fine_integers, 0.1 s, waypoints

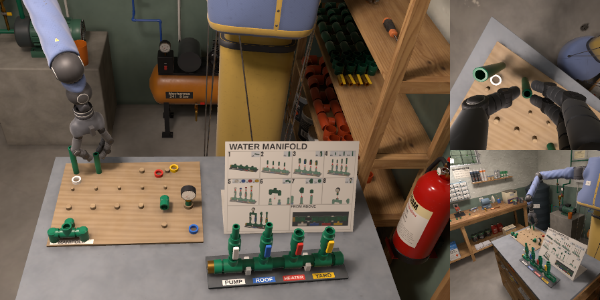R 556 -531 921, -4 4 -100, -64 77 5, 18, tips 0 -20 175, 15 21 177, -15 21 177. Base. Camera 1747 -44 2092, -73 -3 -68, -8 100 5
55634,-53089,92065,10580,-29358,-757,1848,0,-2042,17472,1517,2055,17675,-1517,2056,17671,0,0,0

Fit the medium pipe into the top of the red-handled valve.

55559,-53057,91636,10596,-29426,-769,2412,0,-2409,17665,1517,2261,17776,-1517,2262,17772,5,44,-5
